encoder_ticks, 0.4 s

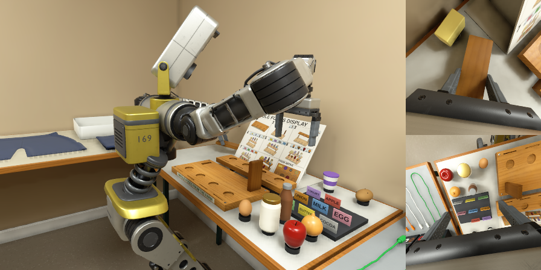R joints 6 114 17 118 -57 98 -148, 303 -354 284, 0 0 -100, 0 100 0, 110. L joints 92 53 -103 70 -67 62 -47, 567 317 72, 21 -34 -92, -85 -53 0, 55. Torso joints 339. Base. Camera -331 -823 462, 53 81 -24, 84 -54 3
2121,3347,2242,3387,1395,3165,369,110,3092,2651,874,2843,1281,2757,1510,55,339,0,0,2048

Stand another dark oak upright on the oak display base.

2121,3347,2242,3387,1394,3164,369,110,3181,2645,814,2940,1174,2805,1830,45,339,0,0,2048
